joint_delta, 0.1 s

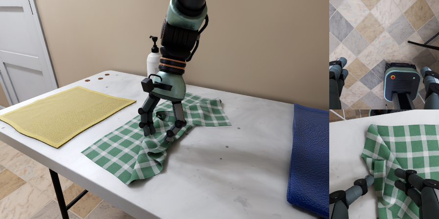R joints -47 82 92 100 -55 -49, 232 -514 792, -19 26 -95, 78 62 2, 36, tips 0 -27 145, 12 26 146, -12 26 146. L joints 24 0 76 0 -100 90, 544 237 808, 0 0 -100, 0 -100 0, 126, tips 0 75 145, 12 -74 147, -12 -74 147. Torso joints 749. Camera -177 -426 1078, 86 -22 -47, -25 -97 -2

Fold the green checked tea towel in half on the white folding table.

R470497537413568573501i500500500m500500500 L499500501500500500500
